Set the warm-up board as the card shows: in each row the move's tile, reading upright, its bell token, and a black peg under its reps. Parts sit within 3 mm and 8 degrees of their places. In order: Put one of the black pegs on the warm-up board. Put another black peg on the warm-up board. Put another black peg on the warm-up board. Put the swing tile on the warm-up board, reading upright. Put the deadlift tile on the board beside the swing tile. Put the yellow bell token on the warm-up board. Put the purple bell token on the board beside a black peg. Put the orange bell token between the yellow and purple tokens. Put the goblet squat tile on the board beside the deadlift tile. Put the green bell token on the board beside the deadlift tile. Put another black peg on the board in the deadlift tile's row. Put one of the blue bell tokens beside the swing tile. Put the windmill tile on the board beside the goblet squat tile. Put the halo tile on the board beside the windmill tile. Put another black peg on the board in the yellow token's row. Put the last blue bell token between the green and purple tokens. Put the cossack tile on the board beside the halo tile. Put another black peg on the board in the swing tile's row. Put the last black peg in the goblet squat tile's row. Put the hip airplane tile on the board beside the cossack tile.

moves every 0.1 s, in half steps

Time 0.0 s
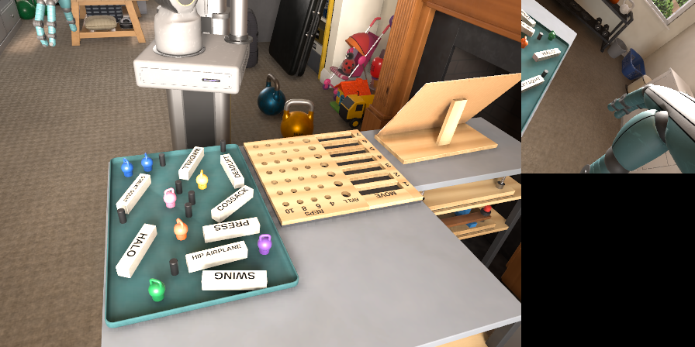C537 R402562448500600500493500400081t513490603i518589604m503590605e452487526

R499500498
R504492499498496501500t500506501i500494501m500494500
R510482497496488499500t500511501i500489501m500488500
R524474495491474498500t500511501i500487501m500488500
R535472492486460496500t500512500i500489500m500488500
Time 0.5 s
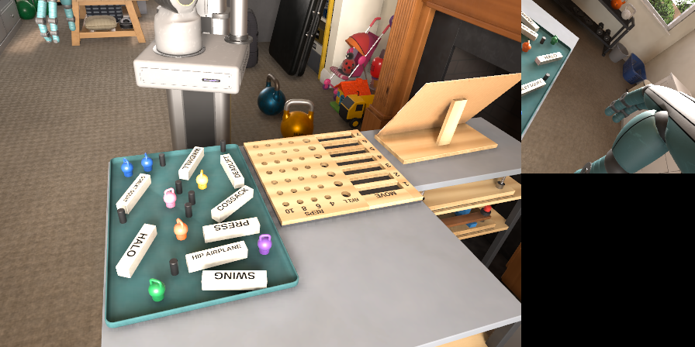C537 R404560448500600498498498400067t513499605i518578606m503579605e453487527

R551476489479444493500t500511500i500489500m500488500
R561480487474430491500t500512500i500490500m500488500
R568486484473420487500t500503500i500497500m500495500
R572492483473416485500t501512499i500494499m500497499
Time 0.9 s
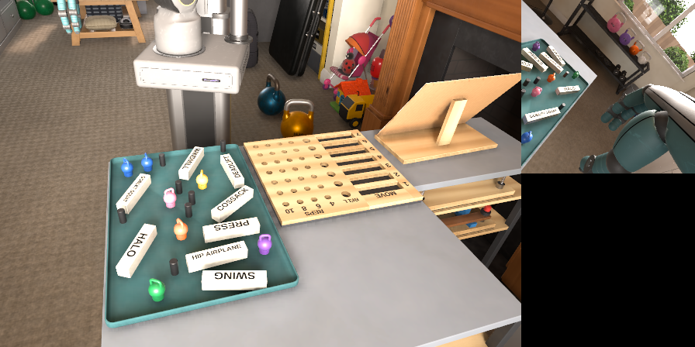C537 R413557446507599488531486406043t513511605i518567606m503567605e450487527

R574496483474414481500t500501500i500497500m500497500
R574502483475414478500t500503500i500496500m500496500
R574508481478414475500t500509499i500493500m500496500
R573514479481414472500t502525493i500484496m500492498
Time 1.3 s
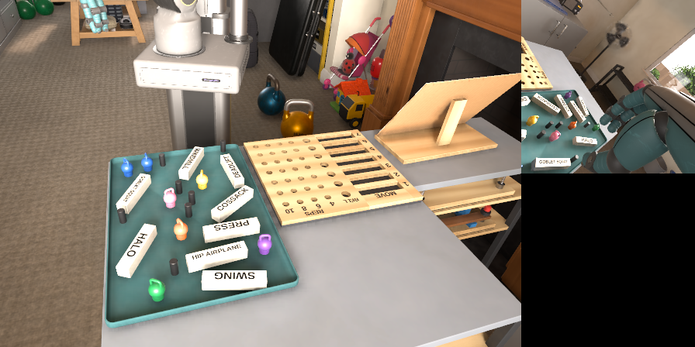C537 R425557443524595482567470432033t513516604i518562605m504563605e443487518

R569522480485418471500t500505499i500496499m500498499
R565528481490422472500t499492502i500505501m500501501
R554536484493436477500t499486503
R542544488497450482500m500502501
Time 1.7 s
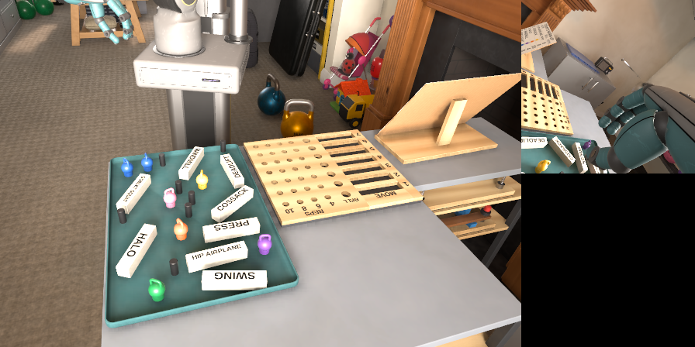C537 R436560440544589490583455467029t513519604i518560605m503561605e434491504

R529538492499468488500t500497500i500502500
R515526496
hold
R502504499499498498500
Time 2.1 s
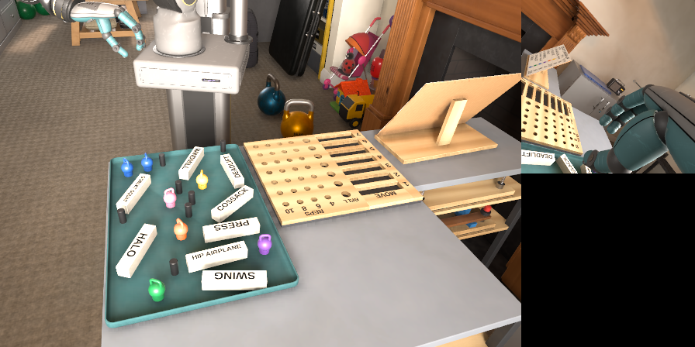C537 R440565439550587496584451479033t513517604i518562605m503562605e430494497

hold
hold
R499498496t500501500i500499500m500499500
R498488486501502504500
